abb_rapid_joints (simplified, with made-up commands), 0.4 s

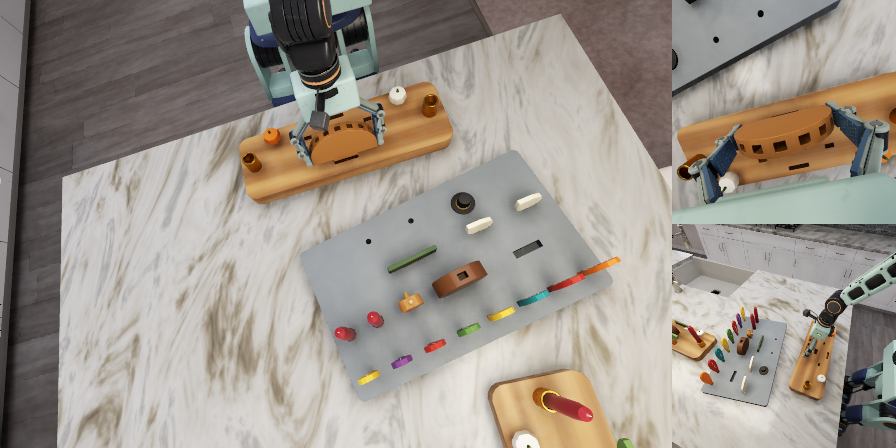R joints -26 20 -22 130 19 22 -17, 439 41 70, 18 1 -98, 8 -100 0, 129. Torso joints 437. Camera 811 76 700, -33 -11 -94, 16 97 -17
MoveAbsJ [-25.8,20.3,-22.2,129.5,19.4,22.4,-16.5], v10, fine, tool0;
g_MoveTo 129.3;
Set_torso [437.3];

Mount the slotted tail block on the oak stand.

MoveAbsJ [-24.5,21.4,-20.9,129.8,20.6,21.0,-17.6], v30, fine, tool0;
g_MoveTo 119.6;
